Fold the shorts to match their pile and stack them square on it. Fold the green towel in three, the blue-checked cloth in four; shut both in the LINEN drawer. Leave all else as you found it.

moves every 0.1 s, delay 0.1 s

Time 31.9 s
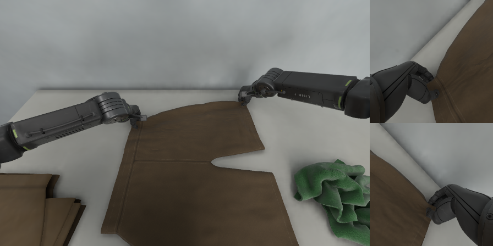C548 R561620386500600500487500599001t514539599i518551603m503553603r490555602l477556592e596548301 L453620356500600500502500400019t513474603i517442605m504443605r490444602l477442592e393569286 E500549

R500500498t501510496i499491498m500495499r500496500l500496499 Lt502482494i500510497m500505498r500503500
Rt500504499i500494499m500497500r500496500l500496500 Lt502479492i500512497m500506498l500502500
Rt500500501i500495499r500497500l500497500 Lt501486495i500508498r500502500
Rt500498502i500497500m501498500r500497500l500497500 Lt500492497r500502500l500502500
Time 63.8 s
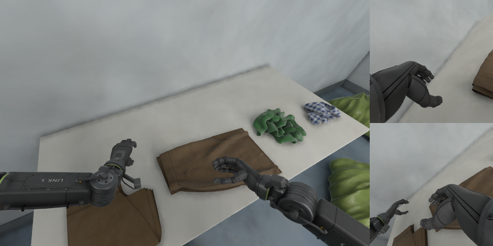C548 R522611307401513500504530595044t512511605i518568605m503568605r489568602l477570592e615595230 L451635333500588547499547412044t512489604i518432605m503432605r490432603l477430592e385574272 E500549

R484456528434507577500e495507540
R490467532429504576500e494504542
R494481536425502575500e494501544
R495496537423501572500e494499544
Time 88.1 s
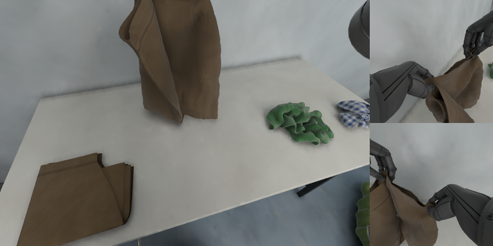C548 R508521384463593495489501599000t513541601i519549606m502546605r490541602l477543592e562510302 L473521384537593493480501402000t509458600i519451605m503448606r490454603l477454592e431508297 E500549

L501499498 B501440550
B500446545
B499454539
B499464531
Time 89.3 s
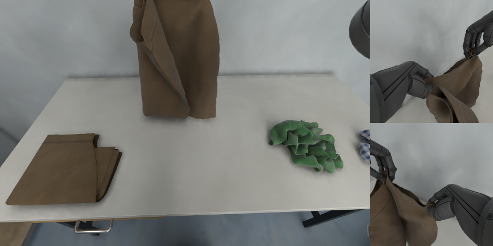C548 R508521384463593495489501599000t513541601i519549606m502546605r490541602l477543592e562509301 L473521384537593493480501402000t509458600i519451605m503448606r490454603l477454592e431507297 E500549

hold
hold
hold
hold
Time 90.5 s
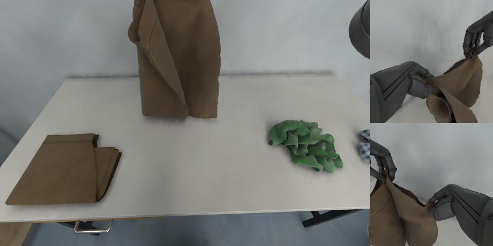C548 R508521384463593495489501599000t513541601i519549606m502546605r490541602l477543592e562509301 L473521384537593493480501402000t509458600i519451605m503448606r490454603l477454592e431507297 E500549

hold
hold
hold
hold
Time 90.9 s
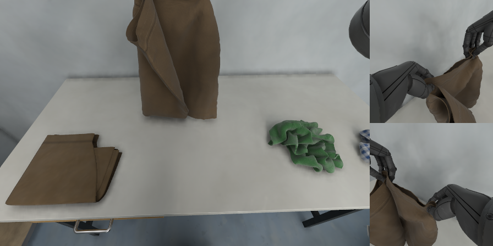C548 R508521384463593495489501599000t513541601i519549606m502546605r490541602l477543592e562509301 L473521384537593493480501402000t509458600i519451605m503448606r490454603l477454592e431507297 E500549

hold
hold
hold
hold
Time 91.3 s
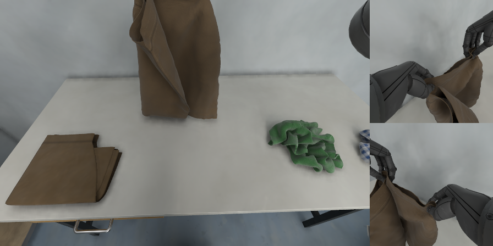C548 R508521384463593495489501599000t513541601i519549606m502546605r490541602l477543592e562509301 L473521384537593493480501402000t509458600i519451605m503448606r490454603l477454592e431507297 E500549

hold
hold
hold
hold
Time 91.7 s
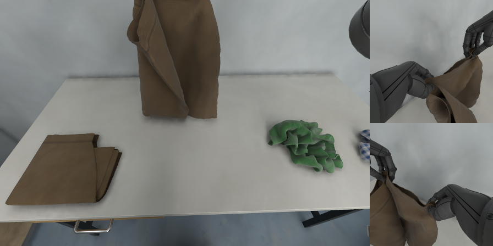C548 R508521384463593495489501599000t513541601i519549606m502546605r490541602l477543592e562509301 L473521384537593493480501402000t509458600i519451605m503448606r490454603l477454592e431507297 E500549

hold
hold
hold
hold
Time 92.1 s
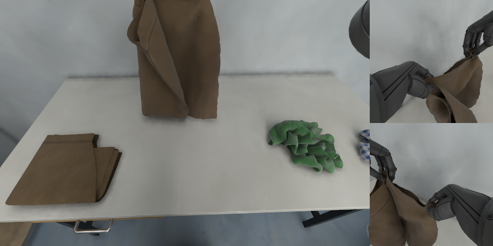C548 R508521384463593495489501599000t513541601i519549606m502546605r490541602l477543592e562509301 L473521384537593493480501402000t509458600i519451605m503448606r490454603l477454592e431507297 E500549

hold
hold
R503499490 L503499489
R505499480 L505499480500499501500
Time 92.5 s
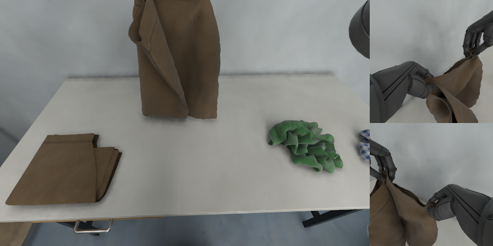C548 R508521384463593495489501599000t513541601i519549606m502546605r490541602l477543592e562509301 L473521384537593493480501402000t509458600i519451605m503448606r490454603l477454592e431507297 E500549

R509498467500500499500 L508498466
R512498456500499499500 L511498456500498501500
R514498451501499498500e543489476 L512499450e473481471
R513499449e540490474 L512500449500499501500
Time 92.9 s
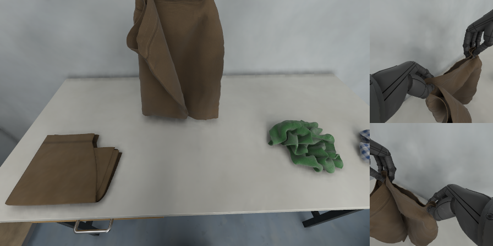C548 R511521373463593496489500599000t513541601i519549606m502546605r490541602l477543592e573507297 L476521373536593494482501402000t509458600i519451605m503448606r490454603l477454592e422503290 E500549

R513499450500499498500e535491474 L512500450500499501500
R513499450e532494475 L512500450499498502500
R512499450499499498500e530496475 L512499450
R512500450498499498500e527498476 L511500449498499502500e487492479
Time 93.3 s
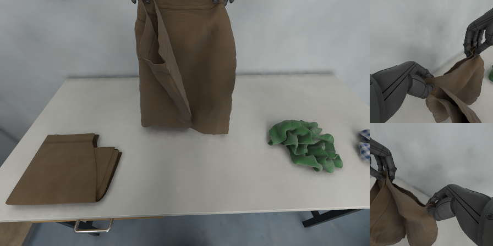C548 R516521357465594496488499599000t513541601i519549606m502546605r490541602l477543592e587503287 L481521356535594495484501401000t509458600i519451605m503448606r490454603l477454592e415496279 E500549

R512501448496498498500e525500477 L511500448496501501500e486498484
R512502447494498499500e525502477 L511502447495502501500
R512504446493497499500e524503478 L511504447494502501500
R512506447493497499500e523505478 L511506447493502501500e489501491
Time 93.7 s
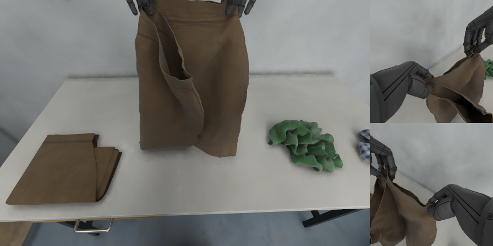C548 R520522341466594493487502599000t513541601i519549606m502546605r490541602l477543592e597503279 L485522340534594492484498401000t509458600i519451605m503448606r490454603l477454592e410494271 E500549

R511508450493497499500 L510508450493502501500e490504494
R510512455493498499500 L509511456493503501500
R509520462495498499500 L508519463495502501500
R508528470 L507528471
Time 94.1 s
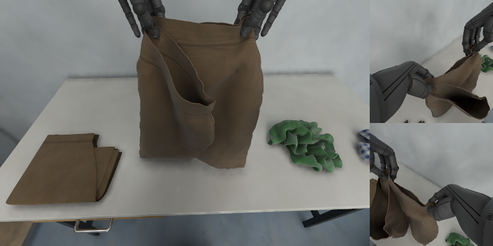C548 R524525322467593485484511598000t513541601i519549606m502546605r490541602l477543592e605505272 L489526322532593484481490402000t509458600i519451605m503448606r490454603l477454592e406494268 E500549

R506534484 L505534484e493510508
R503536499500500500500 L502536499500500500500
R500535518502501500500 L500534518502499500500
R499533533503501500500e497508514 L498533533503499499500
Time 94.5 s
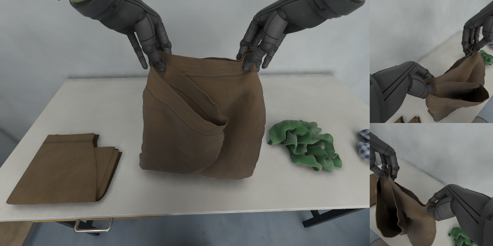C548 R526537318468593484483511598000t513541601i519549606m502546605r490541602l477543592e611510270 L491537317532593483481489403000t509458600i519451605m503448606r490454603l477454592e403497269 E500549

R498532542503501500500 L497531542504499499500
R498531544504502500500 L497531545504499499500
R498531542504502500500 L497531543504498500500e510510522
R499530537505502499500 L498530537504498500500
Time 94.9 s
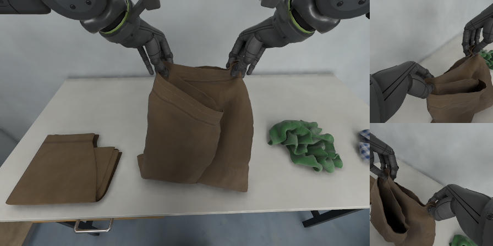C548 R525548332467594488485508599000t513541601i519549606m502546605r490541602l477543592e609513275 L490548331533594487481493402000t509458600i519451605m503448606r490454603l477454592e405501276 E500549

R499522524 L498521524
L499511512
L498503503502499501500
R500499499
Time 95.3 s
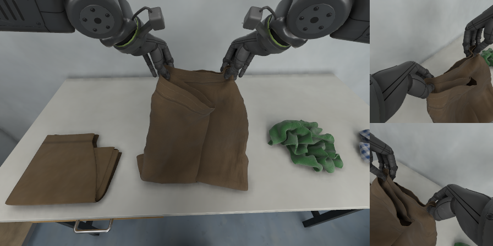C548 R525555340468594491486505599000t513541601i519549606m502546605r490541602l477543592e607515279 L490555339533594490483495402000t509458600i519451605m503448606r490455603l477454592e407503280 E500549

L499499499501500500500
hold
hold
hold
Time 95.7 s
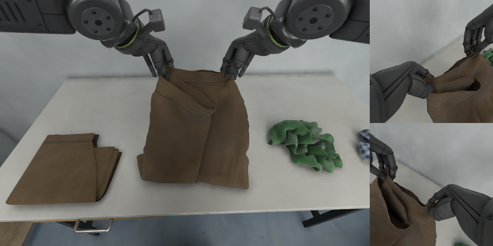C548 R525555340468594491486504599000t513541601i519549606m502546605r490541602l477543592e607516280 L490556340533594491483496402000t509458600i519451605m503448606r490455603l477454592e407503281 E500549

hold
R500511510502500500500 L499511510502499500500
R499523522503501500500e493505513 L498522522503499501500
R498533532504502499500 L498532532504498501500
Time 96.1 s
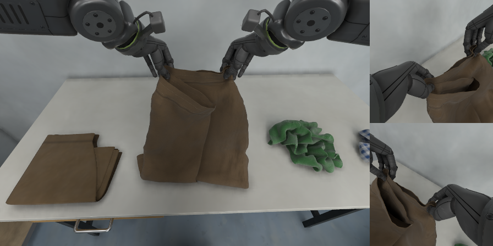C548 R525557342468594492486503599000t513541601i519549606m502546605r490541602l477543592e607516281 L489558342533594492483497401000t509458600i519451605m503448606r490455603l477454592e407504282 E500549

R498535535505502499500 L497535535505498501500
R498535535505502499500 L497536534505498500500e508523524
R498535533505501499500 L497535533505499500500e507527524
R498535532505502499500 L497535532505498500500
